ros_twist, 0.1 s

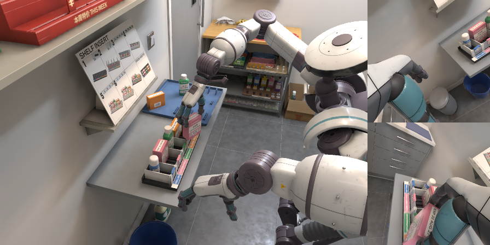R 646 12 199, -1 -1 -100, 45 89 -1, 78, tips 21 8 153, 30 106 155, 5 107 154. L 439 506 262, 0 0 -100, -100 0 0, 119, tips 22 14 152, 30 -130 154, 6 -130 154. Base. Camera 342 1014 972, 26 -75 -61, -95 -33 0

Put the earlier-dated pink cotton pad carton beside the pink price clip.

right_twist: {linear: {x: 0.064, y: 0.195, z: 0.000}, angular: {x: 0.02, y: 0.02, z: 0.71}}
right_gripper: {position: 0.063}
right_thumb: {thumb_x: 0.000, thumb_y: 0.000, thumb_z: 0.000}
right_index: {index_x: 0.000, index_y: 0.000, index_z: 0.000}
right_middle: {middle_x: 0.000, middle_y: 0.000, middle_z: 0.000}
left_twist: {linear: {x: 0.000, y: 0.000, z: 0.000}, angular: {x: 0.00, y: 0.00, z: 0.00}}
left_gripper: {position: 0.119}
left_thumb: {thumb_x: 0.000, thumb_y: 0.000, thumb_z: 0.000}
left_index: {index_x: 0.000, index_y: 0.000, index_z: 0.000}
left_middle: {middle_x: 0.000, middle_y: 0.000, middle_z: 0.000}
cmd_vel: {linear: {x: 0.000, y: 0.000}, angular: {z: 0.00}}
